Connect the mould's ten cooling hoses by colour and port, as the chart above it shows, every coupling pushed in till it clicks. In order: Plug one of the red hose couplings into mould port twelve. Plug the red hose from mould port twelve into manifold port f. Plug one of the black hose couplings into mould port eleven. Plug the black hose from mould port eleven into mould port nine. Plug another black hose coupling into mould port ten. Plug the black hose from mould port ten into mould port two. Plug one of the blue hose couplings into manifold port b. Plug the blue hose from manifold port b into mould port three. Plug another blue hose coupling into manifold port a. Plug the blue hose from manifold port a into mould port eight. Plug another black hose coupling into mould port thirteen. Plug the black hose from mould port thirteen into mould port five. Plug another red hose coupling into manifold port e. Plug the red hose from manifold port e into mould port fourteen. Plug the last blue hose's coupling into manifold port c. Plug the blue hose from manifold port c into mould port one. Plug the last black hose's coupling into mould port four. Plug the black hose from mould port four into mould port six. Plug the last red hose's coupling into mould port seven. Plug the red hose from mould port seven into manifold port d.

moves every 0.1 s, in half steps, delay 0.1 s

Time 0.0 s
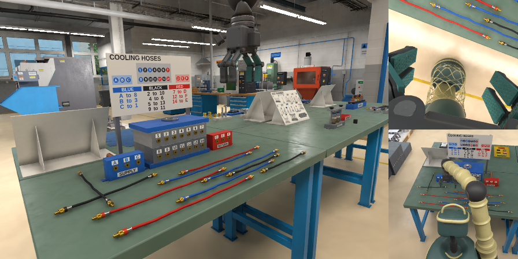C512 R538507422500600500572500569112e649418387

hold
B500500502
B501500507
B502500515
B502500523
R498500498 B503500531
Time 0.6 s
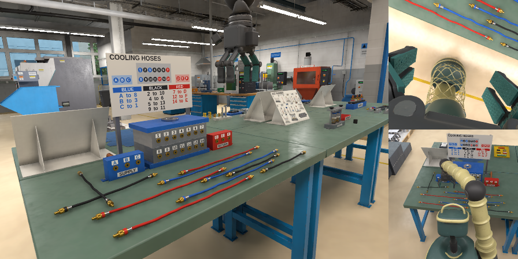C512 R535506419500600500570500571112e647418387

B504500538
R498500498 B504500544
B505500550
B506500557
R500500498 B506500563
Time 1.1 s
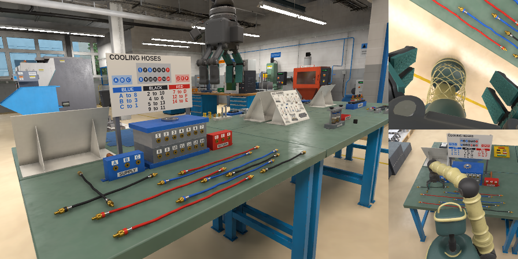C512 R519506395500600500556500583112e634418384

B507500568
B507501572
R498500498 B507501575
B508501579
B509501581
